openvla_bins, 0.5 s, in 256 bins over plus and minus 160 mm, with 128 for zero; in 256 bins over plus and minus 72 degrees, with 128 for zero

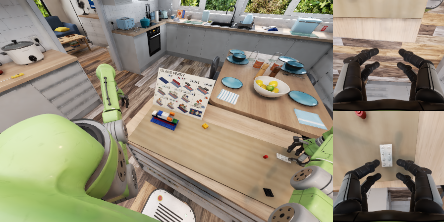R 699 249 607, 0 66 75, 50 -65 57, 36, tips 18 -26 146, 18 26 146, -18 26 146, -18 -26 146. L -295 -16 729, 0 66 75, -42 68 -60, 43, tips 18 30 146, 18 -29 146, -18 -30 146, -18 30 147. Base. Camera 680, 0 -66 -75

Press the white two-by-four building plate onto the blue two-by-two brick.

126 128 128 128 128 128 68 128 130 128 128 125 128 128 127 128 128 130 128 128 128 128 128 128 128 88 128 128 128 128 128 128 128 128 128 128 128 128 128 128 128
